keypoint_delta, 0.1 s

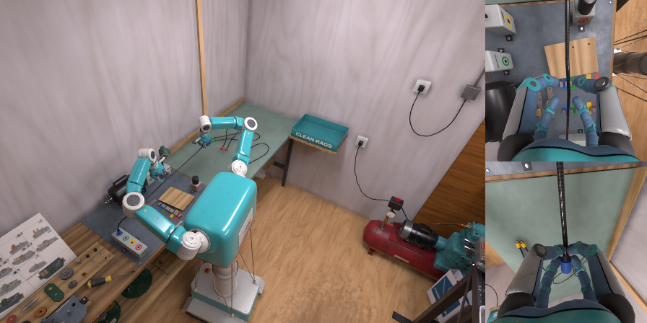R -209 1105 1440, -9 96 28, -10 -29 95, 14, tips 0 -10 122, 11 0 122, 0 17 124, -18 0 124. L -426 1139 1160, 18 96 22, 97 -21 12, 35, tips 0 24 123, 24 0 123, 0 -24 123, -24 0 123. Base. Camera 2226, 2 65 76, 100 -4 0

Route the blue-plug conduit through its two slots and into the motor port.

R500500500499496513502504486t500521486i470500477m500463474r537500473 L502501503504498502495500501t500500500i500500500m500499500r499500500
